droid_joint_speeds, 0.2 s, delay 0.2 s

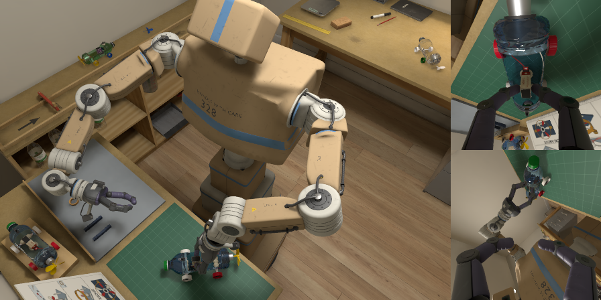R joints 81 22 -112 44 8 86 -62, 461 -83 187, -37 90 -22, -57 -41 -71, 37, tips 0 -27 130, 0 26 131. L joints 96 27 -110 97 -52 -3 20, 455 132 58, 21 -29 -94, 77 64 -2, 17, tips 0 17 145, 0 -16 146. Torso joints 538. Base. Camera 710 410 1087, -50 -34 -79, -56 83 0

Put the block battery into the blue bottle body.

[0.03, 0.02, 0.00, 0.05, 0.00, -0.02, 0.01, 0.71, 0.000, 0.000, 0.000, 0.000, 0.000, 0.000, 0.28, 0.07, -0.09, 0.22, -0.02, 0.13, 0.18, 0.86, 0.000, 0.000, 0.000, 0.000, 0.000, 0.000, -0.010, 0.000, 0.000, 0.00]
